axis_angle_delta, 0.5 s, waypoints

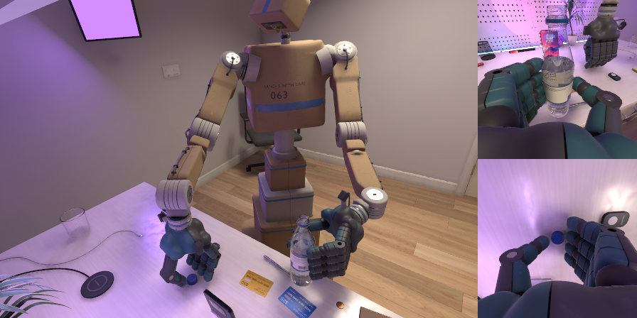R 650 -439 37, 1 -2 -100, -64 77 -2, 33, tips 0 -31 180, 43 28 183, 14 28 183, -14 28 183, -43 28 183. L 701 -120 114, 41 -89 -17, -91 -42 0, 52, tips 0 41 179, 43 -37 183, 14 -37 183, -14 -37 183, -43 -37 183. Camera 1176 -299 639, -90 5 -44, 9 99 -8

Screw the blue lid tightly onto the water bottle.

right position: 0.0 0.1 -1.2; rotation: 0.32 -0.94 0.09 0.1; gripper: 3.3; thumb: 0.0 0.0 0.0; index: 0.0 0.0 0.0; middle: 0.0 0.0 0.0; ring: 0.0 0.0 0.0; little: 0.0 0.0 0.0
left position: -0.1 0.0 0.1; rotation: -0.93 -0.30 -0.21 0.1; gripper: 3.7; thumb: 0.0 -2.3 -0.6; index: 0.0 1.2 -0.3; middle: 0.0 1.2 -0.3; ring: 0.0 1.2 -0.3; little: 0.0 1.3 -0.3
